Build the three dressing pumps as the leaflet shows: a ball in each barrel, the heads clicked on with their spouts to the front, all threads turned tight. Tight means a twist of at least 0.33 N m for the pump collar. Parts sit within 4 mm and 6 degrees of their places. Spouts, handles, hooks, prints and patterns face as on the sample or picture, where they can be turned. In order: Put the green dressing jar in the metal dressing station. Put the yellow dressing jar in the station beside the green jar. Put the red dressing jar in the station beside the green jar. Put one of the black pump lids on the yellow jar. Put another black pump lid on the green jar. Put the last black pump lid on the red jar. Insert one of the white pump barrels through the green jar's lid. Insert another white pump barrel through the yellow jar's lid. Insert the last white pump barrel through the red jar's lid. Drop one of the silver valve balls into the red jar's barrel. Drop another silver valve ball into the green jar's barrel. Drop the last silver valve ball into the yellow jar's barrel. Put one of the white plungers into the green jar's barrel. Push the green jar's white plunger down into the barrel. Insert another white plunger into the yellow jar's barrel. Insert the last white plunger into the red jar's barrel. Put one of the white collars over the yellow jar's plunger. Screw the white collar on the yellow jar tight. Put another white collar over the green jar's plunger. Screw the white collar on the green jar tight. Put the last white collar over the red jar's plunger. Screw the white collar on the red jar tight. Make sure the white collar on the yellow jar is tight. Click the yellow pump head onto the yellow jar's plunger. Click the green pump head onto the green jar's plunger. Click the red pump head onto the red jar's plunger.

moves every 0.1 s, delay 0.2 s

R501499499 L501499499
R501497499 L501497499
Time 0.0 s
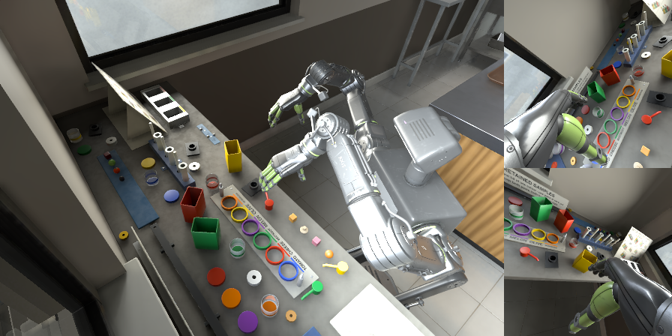C547 R534682480499600500401499486096t515488623i521606624m504606625r487607622l472604602e604671531 L524668396500600500599500513096t515512623i521394624m504394625r487393622l472396602e570641328

R500492499e500494500 L501492499e500493501
R500485499e499487500 L501486499e500486500
R501479499e500482500 L501480499e500481501
R501475499e501477499 L500476498e500479502
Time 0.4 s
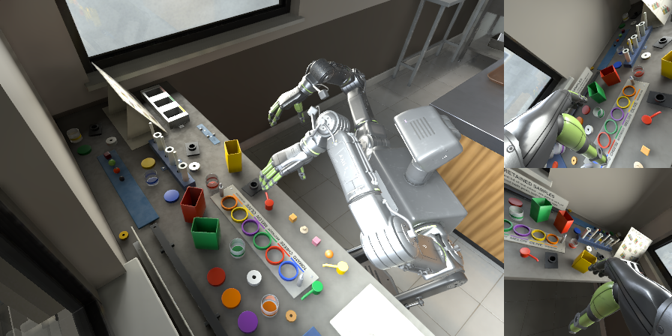C547 R534680480499600499401499486096t515488623i521606624m504606625r487607622l472604602e604670531 L524666396500600500599500513096t515512623i521394624m504394625r487393622l472396602e570640328

R501475499e501477499 L501475499e500478502
R501476498e500479500 L501476499e500478502
R501478498e499480500 L501478499e500479501
R500479499e500481500 L501479499e500479501
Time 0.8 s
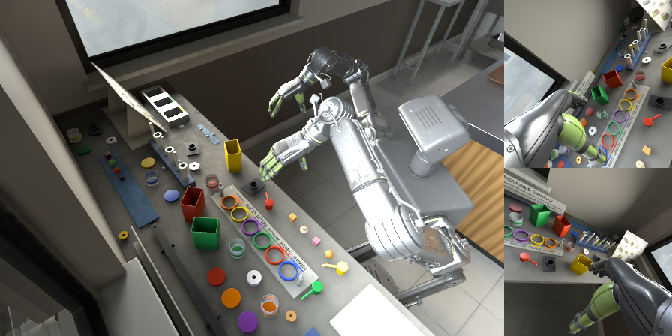C547 R534669480499600500401499486096t515488623i521606624m504606625r487607622l472604602e605660531 L524656396500600500599500513096t515512623i521394624m504394625r487393622l472396602e570631328

R501479499e500481501 L501480499e500480501
R501479499e500482501 L501480499e499480501
R501480499e499482501 L501480499e499480500
R501478499e500480500 L501478499e500479501
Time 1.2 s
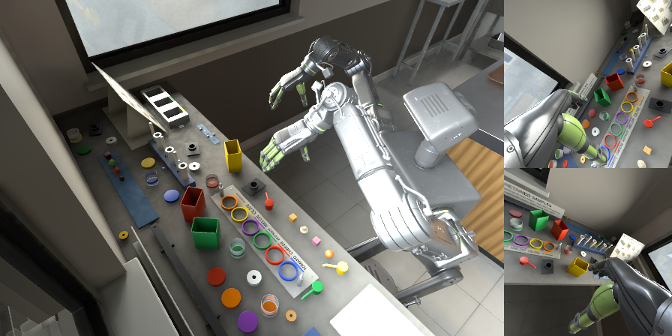C547 R534660479499600500401499486096t515488623i521606624m504606625r487607622l472604602e604650531 L524647396500600500599500513096t515512623i521394624m504394625r487393622l472396602e571622328

R501478499e500481500 L501478498e500479501
R501479499e499482501 L501480498e500480500
R502481499e499483501 L501481499e499480500
R502484499e498486502 L502484499e498481499
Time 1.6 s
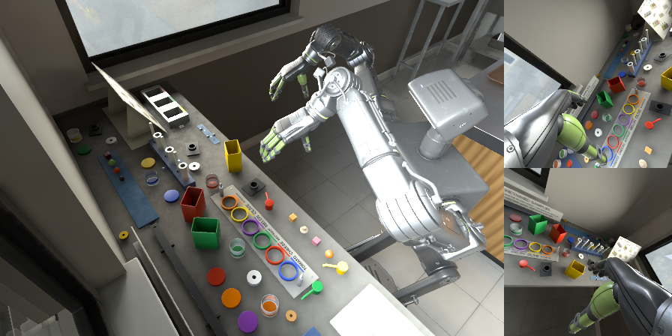C547 R533651480499600500401499486096t515488623i521606624m504606625r487607622l472604602e605641531 L523638396500600500599500513096t515512623i521394624m504394625r487393622l472396602e571613328

R501489499e498492502 L502490499e499487499
hold
hold
hold
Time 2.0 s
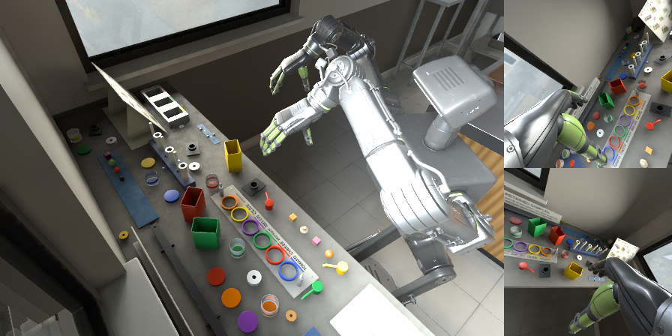C547 R533646480499600500401499486096t515488623i521606624m504606625r487607622l472604602e604635531 L523633396500600500599500513096t515512623i521394624m504394625r487393622l472396602e570605328

hold
hold
hold
R500500500
R500501501498501500500
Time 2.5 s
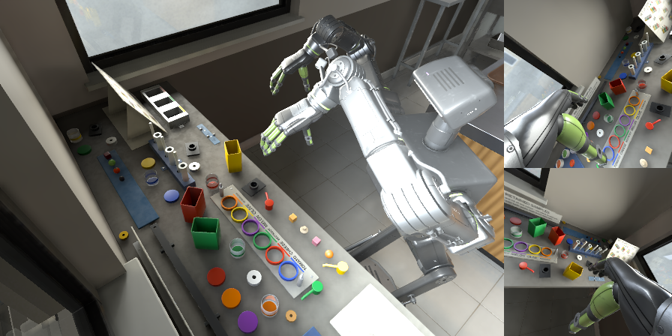C547 R534646480499600500401499486096t515488623i521606624m504606625r487607622l472604602e604635531 L523632396500600500599500513096t515512623i521394624m504394625r487393622l472396602e570605328

R498502504497501500500e500510503
R496504506496502500500e499512503
R495507506494502500500e498518504
R493510506493502500500e496522504
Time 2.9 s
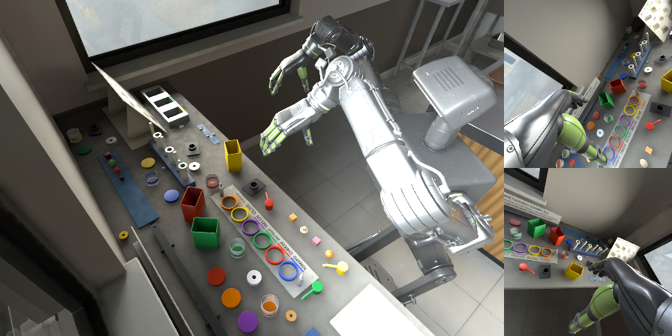C547 R533647481499600497401499487096t515488623i521606624m504606625r487607622l472604602e604637532 L523632396500600500599500513096t515512623i521394624m504394625r487393622l472396602e570605328

R490512505493501500500e493523503
R488514502492500499500e490524502
R485515498492500499500e485527500
R483517493493499499500e482528498
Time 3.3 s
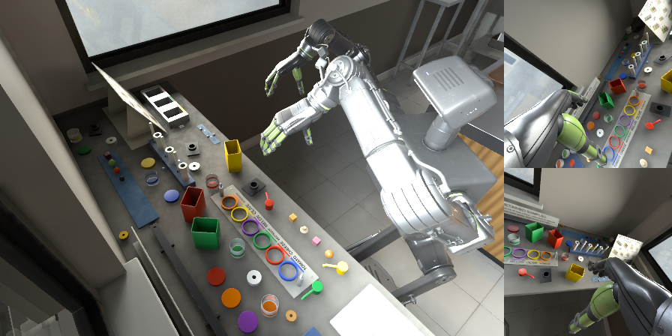C547 R529652484499599487401498490096t515488623i521606624m504606625r487607622l472604602e602646533 L523632396500600500599500513096t515512623i521394624m504394625r487393622l472396602e570605328

R482517488493497499500e477527496 Le500498501
R480516482494495499500e472525494
R479514475495494499500e468520490
R479513469497493499500e467514488
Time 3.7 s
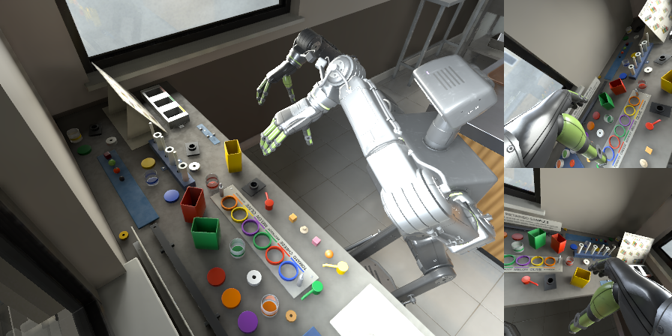C547 R521659481502597475401499488096t515488623i521606624m504606625r487607622l472604602e594658533 L523632396500600500599500513096t515512623i521394624m504394625r487393622l472396602e570604327

R479511464499492500500e467509486
R481508460501492501500e465504483
R483505458503491501500e466499482
R485503458505491502500e465494479
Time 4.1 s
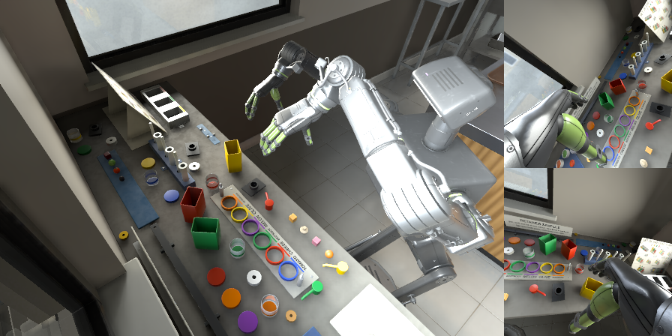C547 R511666469507595470403500478096t515488623i521606624m504606625r487607622l472604602e579665527 L523632396500600500599500513096t515512623i521394624m504394625r487393622l472396602e570605328

R487500459506492503500e469491480
R490499461507492503500e473487481
R493497464508492504500e476482481
R494497468508493504500e479483481 Le498499501
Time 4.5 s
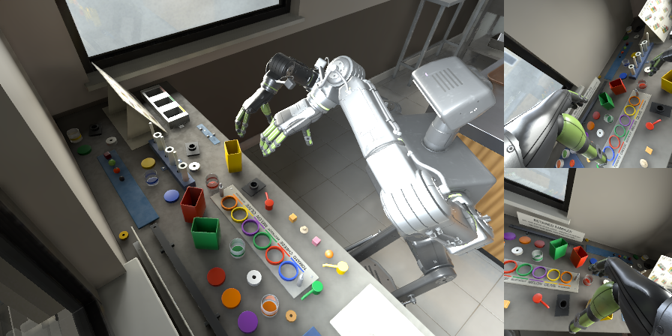C547 R504668451508597478406500465096t515488623i521606624m504606625r487607622l472604602e564663519 L523633396500600500599500513096t515512623i521394624m504394625r487393622l472396602e571605328

R495497473508495504500e483485483
R496497478507496504500e486485484
R498496482506497504500e490487488
R499497487505498503500e493489491
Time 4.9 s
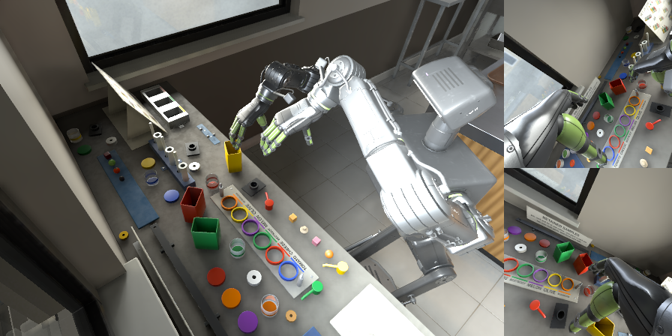C547 R500668437505599491411500455096t515488623i521606624m504606625r487607622l472604602e554655510 L523632396500600500599500513096t515512623i521394624m504394625r487393622l472396602e570605328

R500497491504498503500e495492493
R500498494e497494495
R501499497e499497498
R501498499500500500500e499500499
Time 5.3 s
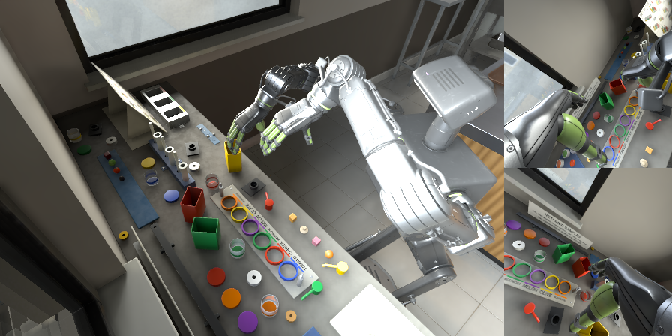C547 R498667432500600499412500452096t515488623i521606624m504606625r487607622l472604602e551650506 L523632396500600500599500513096t515512623i521394624m504394625r487393622l472396602e570605328

hold
R502499499
hold
Rr500499500
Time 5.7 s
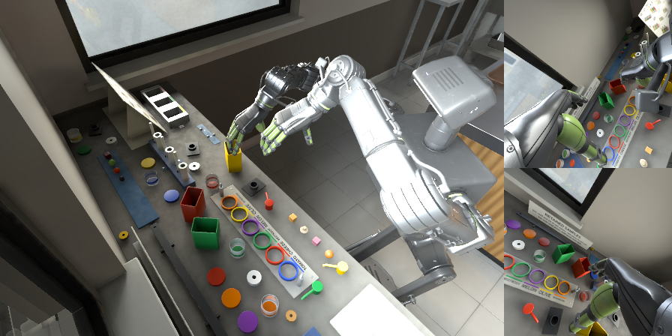C547 R498667431500600500413500451096t515488623i521606624m504606625r487607622l472604602e551649505 L523632396500600500599500513096t515512623i521394624m504394625r487393622l472396602e570605328

Ri501500500m501500500r500480501l501492504
Ri502500500m502500500r501448487l503463506
Ri502500500r502438457l507439486
Rr502459447l506447460
Rl504474456
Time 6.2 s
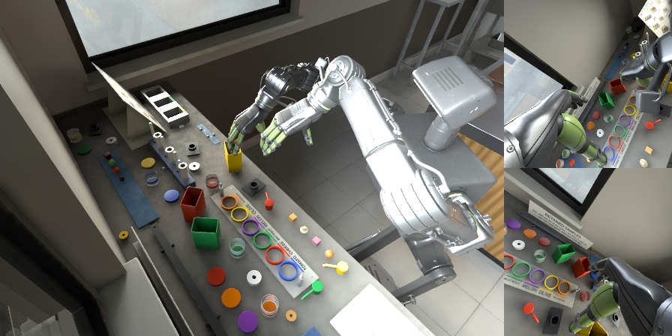C547 R498667431500600500413500451096t515488623i522605624m505606625r488581621l473591608e551649505 L523632396500600500599500513096t515512623i521394624m504394625r487393622l472396602e570605328

Rr501499488l500497474
Rr500500498l500500492
Rt500501500m500499500r500500498l501500498 L502499497
Rr500500496l501500496 L503501489
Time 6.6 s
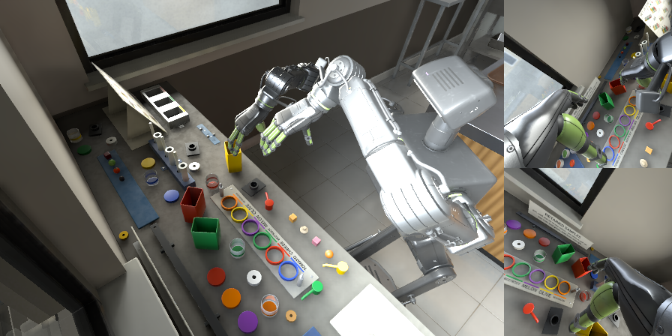C547 R498667431500600500413500451096t515488623i523606624m506606625r490540569l478538565e551649505 L523632396500600500599500513096t515512623i521394624m504394625r487393622l472396602e570605328

Rr500500498l500501497 L505504478
R501500498r500500498l500500498 L507508464
Rl500500499 L508510454
R502499498 L509511449
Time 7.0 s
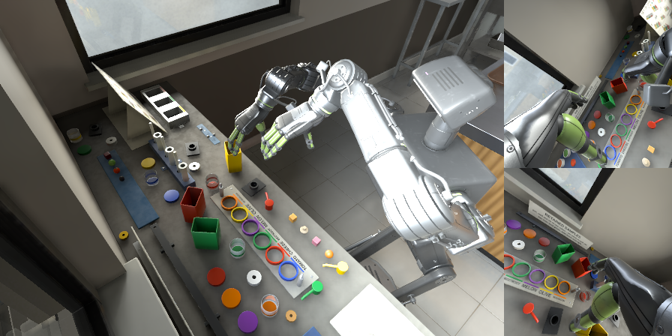C547 R498667432500600500413500451096t515489623i523606624m506606625r490540567l479539560e551649505 L524633392500600500599500513096t515512623i521394624m504394625r487393622l472396602e571606323

L509511448e519517456
L509511448e522518457
L509511449e523521459
L509511449500501500500e526523461
